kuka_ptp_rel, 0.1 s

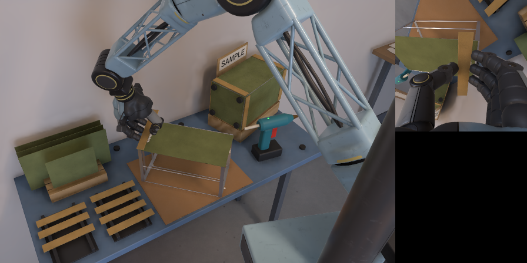R joints -33 42 14 94 -38 55 7, 644 403 236, 20 -30 -93, 49 85 -17, 22, tips 0 -17 175, 30 28 178, 0 28 178, -30 29 178. Torso joints 571. Base. Camera -243 426 986, 74 -16 -65, -19 -98 3

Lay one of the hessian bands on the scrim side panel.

PTP_REL {A1 2.66, A2 1.37, A3 -0.16, A4 -2.26, A5 6.64, A6 -0.20, A7 -8.56}
GRIP(7.3)
